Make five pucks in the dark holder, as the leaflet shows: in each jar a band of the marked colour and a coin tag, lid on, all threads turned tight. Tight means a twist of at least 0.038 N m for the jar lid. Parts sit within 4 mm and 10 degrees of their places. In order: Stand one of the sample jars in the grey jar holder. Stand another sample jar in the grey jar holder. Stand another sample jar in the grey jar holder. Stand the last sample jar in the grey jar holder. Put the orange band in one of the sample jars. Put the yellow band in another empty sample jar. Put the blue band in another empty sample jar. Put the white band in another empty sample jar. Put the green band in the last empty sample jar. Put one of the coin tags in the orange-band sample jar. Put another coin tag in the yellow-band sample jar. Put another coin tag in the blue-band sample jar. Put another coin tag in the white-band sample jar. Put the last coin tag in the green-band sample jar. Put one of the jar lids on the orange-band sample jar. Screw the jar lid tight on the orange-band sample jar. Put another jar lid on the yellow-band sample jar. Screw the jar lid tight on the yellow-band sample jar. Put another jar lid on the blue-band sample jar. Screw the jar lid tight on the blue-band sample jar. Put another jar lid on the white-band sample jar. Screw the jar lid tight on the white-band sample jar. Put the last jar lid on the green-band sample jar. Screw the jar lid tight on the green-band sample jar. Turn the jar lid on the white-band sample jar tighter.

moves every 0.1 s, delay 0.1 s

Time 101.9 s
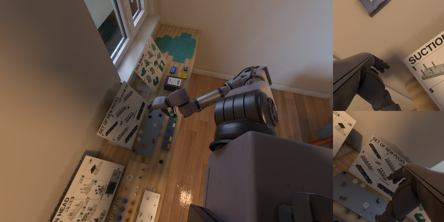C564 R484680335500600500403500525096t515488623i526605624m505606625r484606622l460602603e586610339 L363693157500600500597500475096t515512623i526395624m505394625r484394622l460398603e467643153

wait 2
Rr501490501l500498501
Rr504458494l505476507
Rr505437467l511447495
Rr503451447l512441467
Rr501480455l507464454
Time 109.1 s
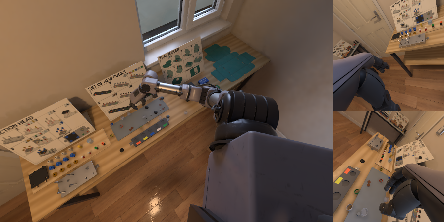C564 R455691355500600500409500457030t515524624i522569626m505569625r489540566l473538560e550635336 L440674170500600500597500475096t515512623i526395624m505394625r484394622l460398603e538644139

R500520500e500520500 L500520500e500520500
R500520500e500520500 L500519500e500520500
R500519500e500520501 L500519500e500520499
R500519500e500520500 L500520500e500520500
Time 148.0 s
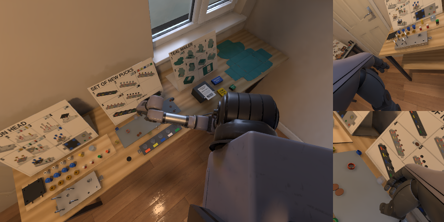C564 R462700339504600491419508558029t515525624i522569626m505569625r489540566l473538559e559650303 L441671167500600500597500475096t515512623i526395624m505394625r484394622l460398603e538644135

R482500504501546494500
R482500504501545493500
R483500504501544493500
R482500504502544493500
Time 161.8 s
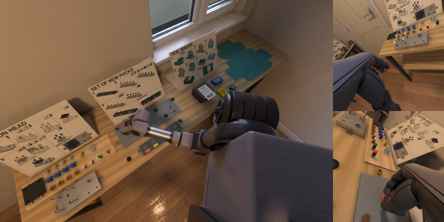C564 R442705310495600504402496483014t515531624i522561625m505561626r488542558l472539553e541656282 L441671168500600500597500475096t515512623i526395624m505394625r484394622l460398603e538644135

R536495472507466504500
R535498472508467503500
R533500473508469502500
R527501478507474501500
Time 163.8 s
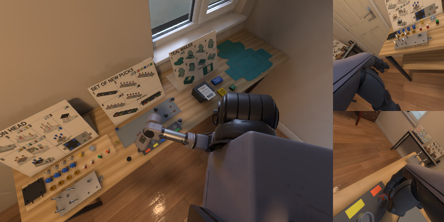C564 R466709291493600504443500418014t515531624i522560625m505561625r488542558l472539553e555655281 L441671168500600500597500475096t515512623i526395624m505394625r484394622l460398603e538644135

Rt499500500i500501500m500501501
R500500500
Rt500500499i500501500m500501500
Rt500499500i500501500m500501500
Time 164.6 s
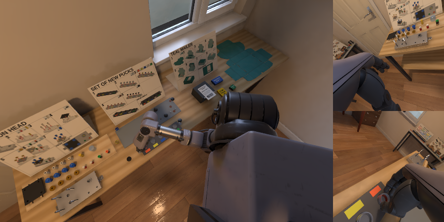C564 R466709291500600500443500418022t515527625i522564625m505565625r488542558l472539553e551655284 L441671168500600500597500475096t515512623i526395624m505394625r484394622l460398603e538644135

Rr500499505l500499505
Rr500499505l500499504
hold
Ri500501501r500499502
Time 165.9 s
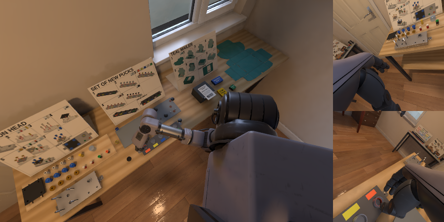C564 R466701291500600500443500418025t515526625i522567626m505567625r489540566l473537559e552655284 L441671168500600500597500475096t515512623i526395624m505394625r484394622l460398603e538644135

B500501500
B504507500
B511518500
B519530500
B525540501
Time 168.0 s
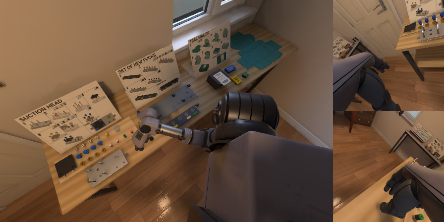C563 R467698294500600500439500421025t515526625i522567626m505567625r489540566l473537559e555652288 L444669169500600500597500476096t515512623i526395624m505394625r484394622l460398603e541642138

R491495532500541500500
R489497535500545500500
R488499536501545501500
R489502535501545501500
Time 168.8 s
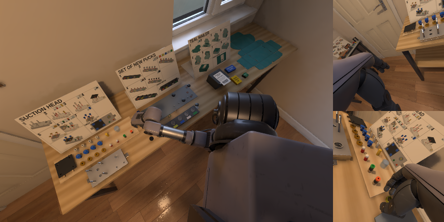C563 R458699324500600499406501535025t515526625i522567626m505567625r489540566l473537559e556652286 L444669169500600500597500476096t515512623i526395624m505394625r484394622l460398603e541642138

R493523520502527500500
R496516510501514500500
R499506504501505500500
hold
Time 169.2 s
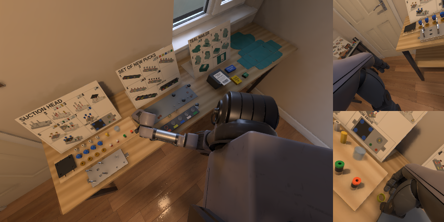C563 R455707333500600499428500569025t515526625i522567626m505567625r489540566l473537559e548653285 L444669169500600500597500476096t515512623i526395624m505394625r484394622l460398603e541642138

hold
hold
hold
hold
R500501501
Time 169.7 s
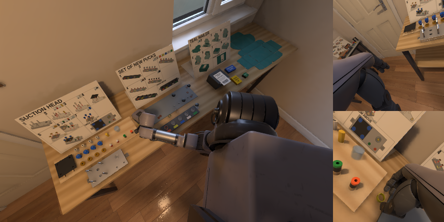C563 R455707333500600500428500570025t515526625i522567626m505567625r489540566l473537559e548653284 L444669169500600500597500476096t515512623i526395624m505394625r484394622l460398603e541642138

hold
hold
R500499500
hold
R498502499
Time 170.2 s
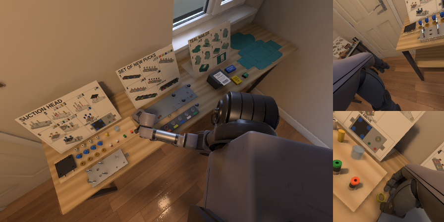C563 R455707333500600500428500570025t515526625i522567626m505567625r489540566l473537559e548653285 L444669169500600500597500476096t515512623i526395624m505394625r484394622l460398603e541642138

R495505498
R494507498
R497510499
R499510500
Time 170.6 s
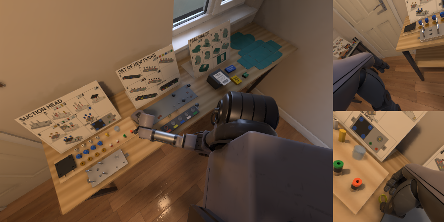C563 R454709333500600500428500570025t515526625i522567626m505567625r489540566l473537559e546653284 L444669169500600500597500476096t515512623i526395624m505394625r484394622l460398603e541642138

R500506500
R500502500
hold
Ri500500499
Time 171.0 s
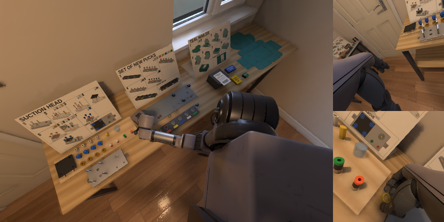C563 R453712333500600500428500570025t515526625i522567626m505567625r489540566l473537559e545653284 L444669169500600500597500476096t515512623i526395624m505394625r484394622l460398603e541642138

Rt500505500i499494500m500496500
Rt500506500m500495500
Rt500506500i499494500m500494500
Rt500507500i499494500m500494500
Rt501502499i499493499m500497499
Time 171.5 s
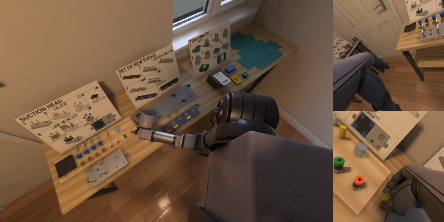C563 R453712333500600500428500570016t514530625i522561626m505562626r489540566l473537559e545653284 L444669169500600500597500476096t515512623i526395624m505394625r484394622l460398603e541642138

Rt501506498i500497499
Rt501510497i500497498m500497498r500500497l500500498
hold
Ri500496499r500500497l500500497
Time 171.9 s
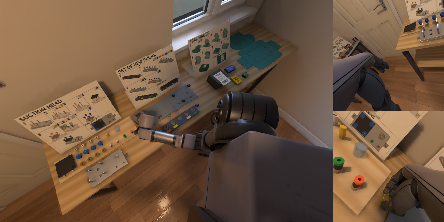C563 R453712333500600500428500570015t515530625i522559626m505561625r489540564l473537558e545653284 L444669169500600500597500476096t515512623i526395624m505394625r484394622l460398603e541642138

Rr500500497
R500502500l500500498
Rr500500497l500500498
R500503500
Rr500501498l500501498
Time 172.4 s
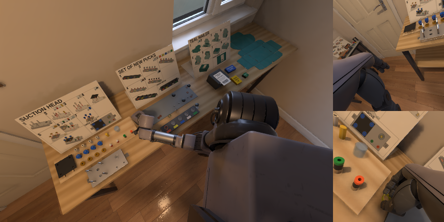C563 R453712333500600500428500570014t514530625i521559626m505561625r489540560l473537555e545653284 L444669169500600500597500476096t515512623i526395624m505394625r484394622l460398603e541642138

hold
hold
R501499500r500501499l500501499
R503494500500501499500
R512485500500506498500
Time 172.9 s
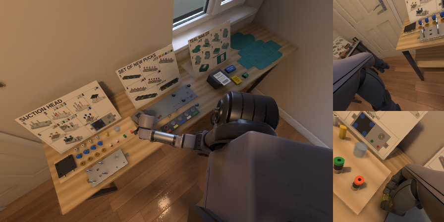C563 R453712333500600500428500570014t514531625i521559626m505561625r488541558l473539553e545653284 L444669169500600500597500476096t515512623i526395624m505394625r484394622l460398603e541642138

R524479500500513498500t501508498
R539480500500520496500m500497499
R548484500500524494500r500500501
R552488500500527493500t501509498
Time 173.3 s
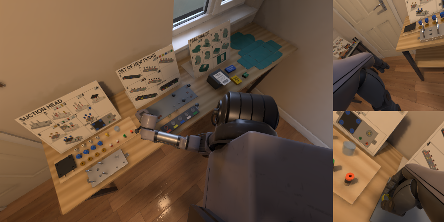C563 R464704333504600499442503582014t514531625i521559626m505561625r488542558l472539553e552653282 L444669169500600500597500476096t515512623i526395624m505394625r484394622l460398603e541642138

R553492500501527492500m500496499
R552496500502527492500r500500499
R552498500502527492500i500495498
R552500501502526492500
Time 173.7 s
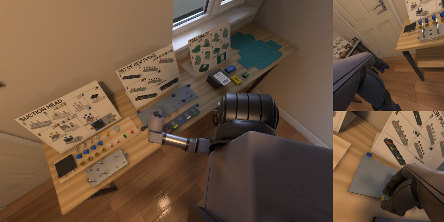C563 R487700333513599497480506598014t514531625i522559626m505561626r488542558l472539553e562651278 L444669169500600500597500476096t515512623i526395624m505394625r484394622l460398603e541642138

R551500501503526492500
R543500501503522493500
R531500500503516494500
R517500500502509496500
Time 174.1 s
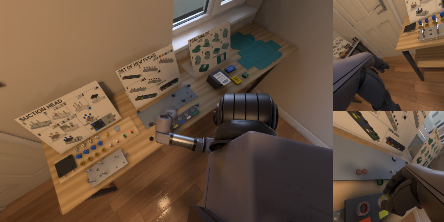C563 R509700333521598494517502599014t514531625i522559626m505561626r488542557l472539553e570649279 L444669169500600500597500476096t515512623i526395624m505394625r484394622l460398603e541642138

hold
Rt501508498i500496499
Rt501507498i500497499m500497498r500500501
R499502501l500500501
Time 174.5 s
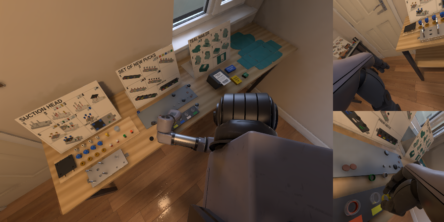C563 R513700333524597494525500597014t514531625i522559626m505561626r488542557l472539553e571649279 L444669169500600500597500476096t515512623i526395624m505394625r484394622l460398603e541642138

R497509502m500497499
R494514504r500500501
R495512503
R498508501
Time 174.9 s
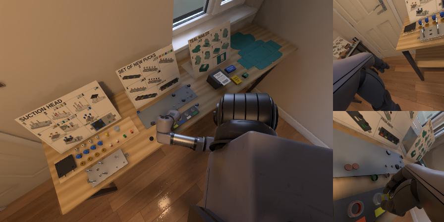C563 R512703334524597494525500597014t515531624i522560626m505562626r488542559l473539553e569650280 L444669169500600500597500476096t515512623i526395624m505394625r484394622l460398603e541642138

R499505500
R498503500500500502500
R499501500501500507500
R503500500503500512500
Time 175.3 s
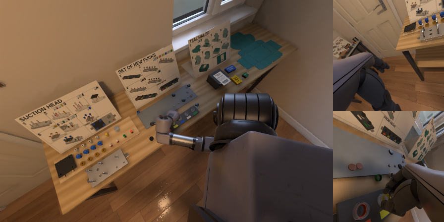C563 R511706334523597494525500597014t515531624i522560626m505562626r488542559l473539553e568650280 L444669169500600500597500476096t515512623i526395624m505394625r484394622l460398603e541642138

R506500499504500515500
R505500499504500515500t500505499i500497499m500497499
R503500499502500509500t500502500i500499500m500499500
Rt500499500i500501500m500501500
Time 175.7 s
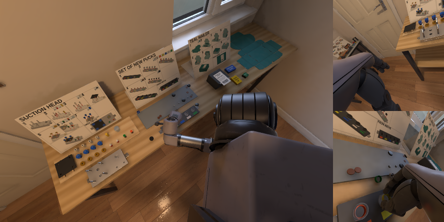C563 R512706334503600499525500597014t515531625i522560626m505562626r488542559l473539553e579646279 L444669169500600500597500476096t515512623i526395624m505394625r484394622l460398603e541642138

R499500500500500501500
Rt500499500i500501500m500501500
Ri500501500m500501500
Rt500497500i500503500m500503500
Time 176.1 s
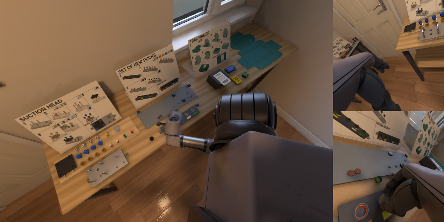C563 R512706334500600500525501597017t514529625i522561626m505563626r488542559l473539553e580645278 L444669169500600500597500476096t515512623i526395624m505394625r484394622l460398603e541642138

Rt500496500i501506500m500504500r500499502l500499502
Rt501498500r500499504l500499504
Rr500499505l500499504
Rr500499504l500499503
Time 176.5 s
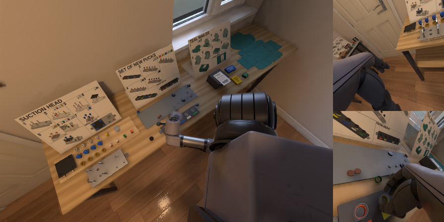C563 R512706334500600500525500597025t514526625i522566626m505567626r489541561l473538556e580645278 L444669169500600500597500476096t515512623i526395624m505394625r484394622l460398603e541642138

Rm500500499
Rr500500502l500500501
Rl500500501
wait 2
R500493500
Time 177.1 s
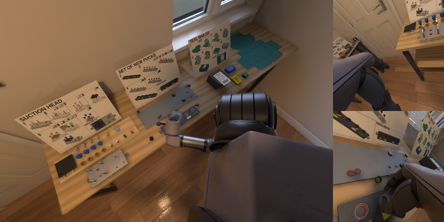C563 R512706334500600500525500597026t515526625i522567626m505567625r489540566l473537559e580645278 L444669169500600500597500476096t515512623i526395624m505394625r484394622l460398603e541642138

R500487500
R500485500
R501486500
R500492500
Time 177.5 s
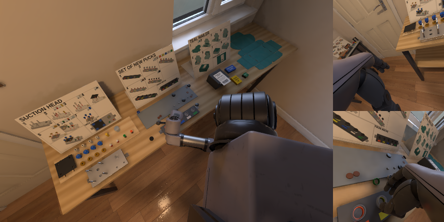C563 R512702334500600500525501597026t515526625i522567626m505567625r489540566l473537559e581645278 L444669169500600500597500476096t515512623i526395624m505394625r484394622l460398603e541642138

R500497500
hold
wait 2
Rt500496500i501505501m500496498
Rt500485502i502517503m500484486
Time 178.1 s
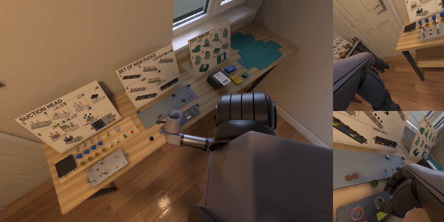C563 R512699334500600500525500597026t515526625i522568626m505567625r489540566l473537559e581645279 L444669169500600500597500476096t515512623i526395624m505394625r484394622l460398603e541642138

Rt500472501i503529501m500479470
Rt500468498i503529497m500483460
Rt500477496i502519496m500493467
Rm500498484
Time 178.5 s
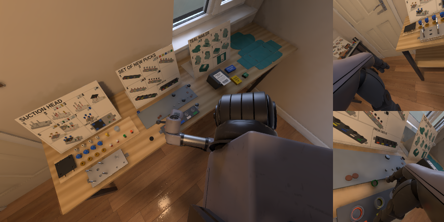C563 R512699334500600500525500597061t515495625i525599627m505543586r489540566l473537559e581645279 L444669169500600500597500476096t515512623i526395624m505394625r484394622l460398603e541642138

Rm500499494
Rm500501497
R500499500t500501501i500498501
R500495500t500505501i499494501m500501499
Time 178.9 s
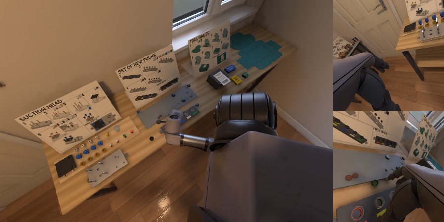C563 R512699334500600500525500597071t515488623i526605625m505543575r489540566l473537559e581645279 L444669169500600500597500476096t515512623i526395624m505394625r484394622l460398603e541642138

R499491501t500508502i499492501
R494493503500501500500t500510501i499491500
R487498505499503499500t500511500i499491499
R479500506498505499500i499490494
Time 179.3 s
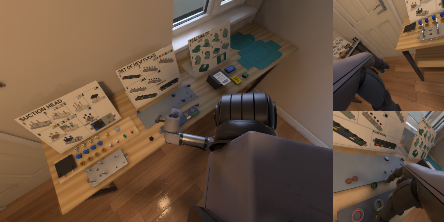C563 R510697335500600499526501597057t515497625i525594626m505544574r489540566l473537559e580645279 L444669169500600500597500476096t515512623i526395624m505394625r484394622l460398603e541642138

R474499508498506499500i499490490
R473499509498507498500t500502496i499491487
R473500509498507498500t500506492i499491490
R473500509498507499500t500509488i499491494
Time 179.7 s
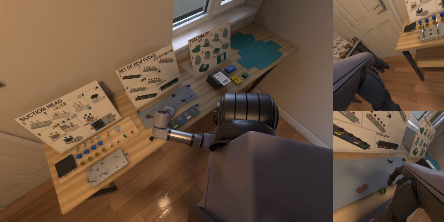C563 R499697338502600496536503593041t515505623i524579613m505544574r489540566l473537559e567650284 L444669169500600500597500476096t515512623i526395624m505394625r484394622l460398603e541642138

R473500509498507499500t500509487i499490498
R472500509498506498500t500509492i499495500
R473500509498506498500t500510496i499495500
R473500509498507498500t500510499
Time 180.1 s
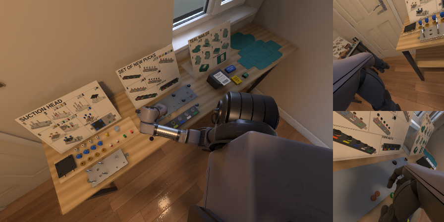C563 R487697342504600493545505589024t515518609i523569610m505544574r489540566l473537559e551653289 L444669169500600500597500476096t515512623i526395624m505394625r484394622l460398603e542642138

R473499509498507498500t500505500
R473499509498507499500t500502500i500499500
R474500509498506499500t500501500
R473501509498506498500t500502500
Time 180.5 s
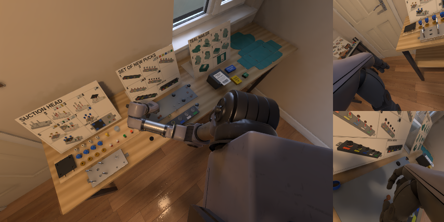C563 R475697346505599489555507584015t515525609i523566610m505544574r489540566l473537559e534652294 L444669169500600500597500476096t515512623i526395624m505394625r484394622l460398603e542642138

R473501509499507498500t500500499i500497499m500500499r500500499
R473504509499507498500t500500499i500499500m500499500r500499500
R473508509498506498500t500501500i500501500
R473512509498506498500
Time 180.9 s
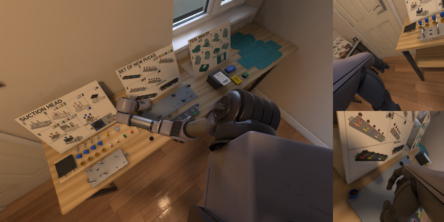C563 R463698350508599485563507577013t515526608i523565609m505543574r489540566l473537559e518647298 L444669169500600500597500476096t515512623i526395624m505394625r484394622l460398603e541642138

R473516509499506498500i500501500
R477521507499505499500m500501500r500501500
R484523505499504499500
R493516503
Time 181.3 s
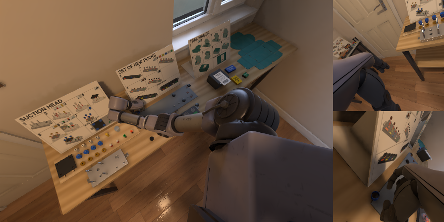C563 R453706353509598482570507571013t515527609i523566609m505543574r489540566l473537559e501639302 L444669169500600500597500476096t515512623i526395624m505394625r484394622l460398603e542642138

R498505501
hold
hold
R500504503500501502500
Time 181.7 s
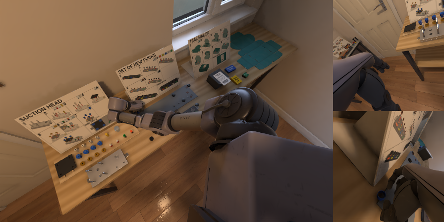C563 R451709353509598482570506571013t515527609i523566609m505544574r489540566l473537559e496635303 L444669169500600500597500476096t515512623i526395624m505394625r484394622l460398603e541642138

R500507506499501504500
R501509505499501503500
R501509501
R500507498
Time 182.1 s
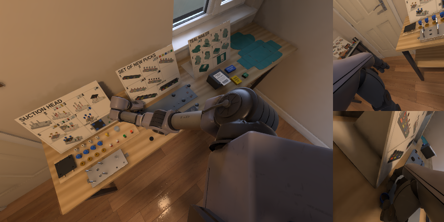C563 R451712355505598481571510570013t515527609i523566609m505544574r489540566l473537559e496635304 L444669169500600500597500476096t515512623i526395624m505394625r484394622l460398603e541642138

hold
R500501500
Rt500501500i500499500
Rt500505500i500495500
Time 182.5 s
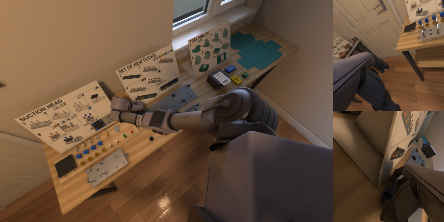C563 R452713355505598481571510570013t515527609i523566609m505544574r489540566l473537559e495634304 L444669169500600500597500476096t515512623i526395624m505394625r484394622l460398603e541642138

hold
Ri500495500
Ri500498500
Rt500499499i500498499m500500499r500500499
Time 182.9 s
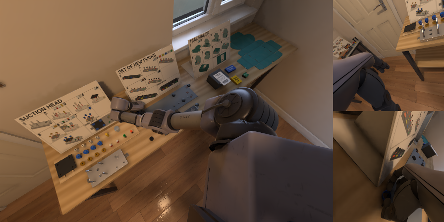C563 R451713355505598481571510570007t515531609i522562610m505544574r489540566l473537559e495634304 L444669169500600500597500476096t515512623i526395624m505394625r484394622l460398603e541642138

Rm500500497r500500497l500500498
Rt501502499i500497499
Rm500500497r500500497l500500497
Rm500500497r500500497
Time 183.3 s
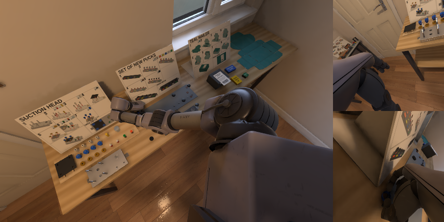C563 R451713355505598481571510570007t516530608i522560609m505544572r489540563l473537557e495634304 L444669169500600500597500476096t515512623i526395624m505394625r484394622l460398603e541642138

Rt500502499i500497499r500501498l500501498
Rm500500498
hold
hold
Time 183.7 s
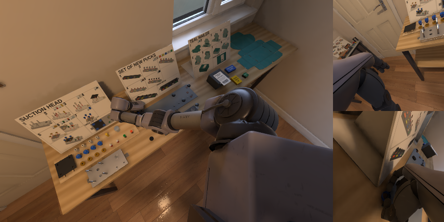C563 R451713355505598481571510570007t515530608i522560609m505544568r488541561l473538555e495634304 L444669169500600500597500476096t515512623i526395624m505394625r484394622l460398603e541642138

hold
R500497500
R502492500
R513486499501500500500
R527482495502500501500
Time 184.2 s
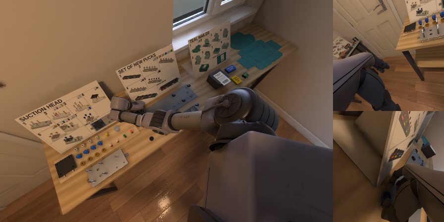C563 R452712355505598481571510570007t515530608i522560609m505544568r488541561l473538555e497635304 L444669169500600500597500476096t515512623i526395624m505394625r484394622l460398603e541642138

R542484491503500501500
R553486489504500501500
R556490488504500501500
R557494488504500501500
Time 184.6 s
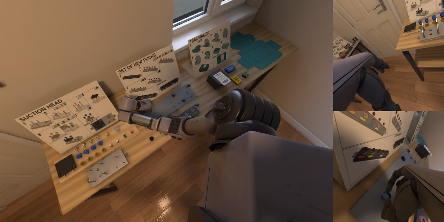C563 R468704352503599486571508570007t515530608i522560609m505544568r488541561l473538555e520647301 L444669169500600500597500476096t515512623i526395624m505394625r484394622l460398603e541642138

R557497488505500501500
R556499488505500501500
R555500489504500501500
R555501489504499501500
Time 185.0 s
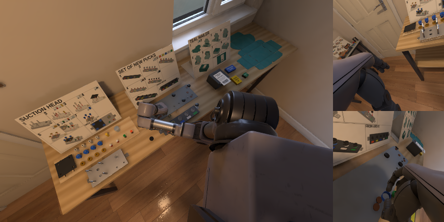C563 R493702347501600494570504571007t515530608i522560609m505544568r488541561l473538555e549652296 L444669169500600500597500476096t515512623i526395624m505394625r484394622l460398603e541642137

R555501489504499501500
R554500488504500501500
R545500491504500501500
R533500493503500501500
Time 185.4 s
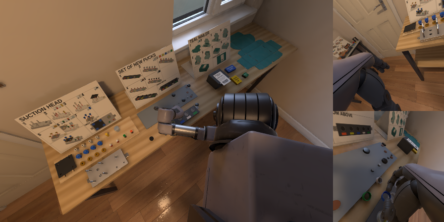C563 R517702342499600500570501572007t515530608i522560609m505544568r488541561l473538555e575647292 L444669169500600500597500476096t515512623i526395624m505394625r484394622l460398603e541642138

R517500496
hold
hold
hold
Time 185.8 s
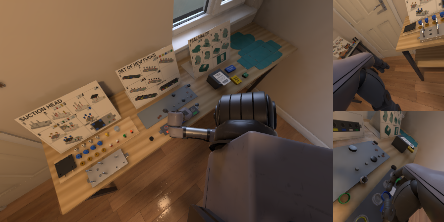C563 R526702340498600503570500572007t515530608i522560609m505544568r488541561l473538555e585643291 L444669169500600500597500476096t515512623i526395624m505394625r484394622l460398603e541642138

R498509503495501498500
R497516506490501496500
R497512506493500497500
R499507502
